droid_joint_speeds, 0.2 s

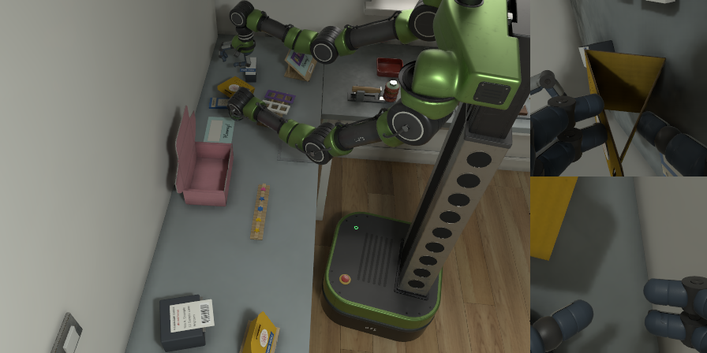R joints 11 51 50 -1 -107 -15, 792 -343 102, 54 5 -84, 84 5 55, 32, tips 0 -25 130, 12 24 131, -12 24 131. L joints -24 37 55 17 -64 -66, 695 -200 64, 23 -91 -35, 22 40 -89, 20, tips 0 21 146, 12 -19 146, -12 -14 145. Torso joints 551. Base. Camera 193 1130 1300, 19 -61 -77, -96 -29 -1

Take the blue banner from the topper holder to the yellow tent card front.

[-0.02, 0.03, -0.04, -0.47, 0.08, -1.00, 0.75, 0.000, 0.000, 0.000, 0.000, 0.000, 0.000, 0.000, 0.000, 0.000, 0.00, 0.00, 0.00, 0.00, 0.00, 0.00, 0.96, 0.000, 0.000, 0.000, 0.000, 0.000, 0.000, 0.000, 0.000, 0.000, 0.000, 0.000, 0.000, 0.00]
